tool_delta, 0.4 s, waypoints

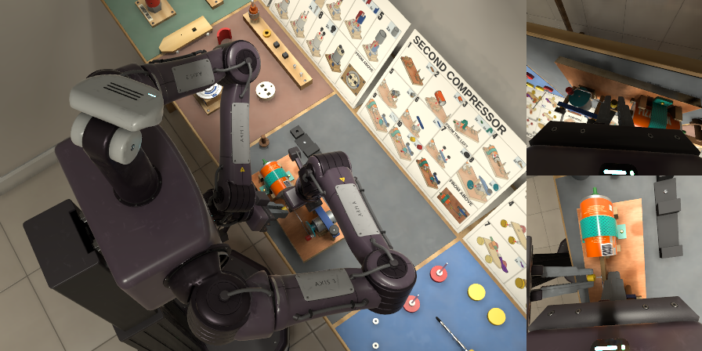R -4 1457 546, -18 98 14, 86 9 50, 0. L -53 1463 521, 67 72 18, -50 25 83, 12. Base. Camera 1516, -6 92 39, 100 7 0

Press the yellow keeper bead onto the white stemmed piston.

R500500500 L499500501500500500488 B500500500
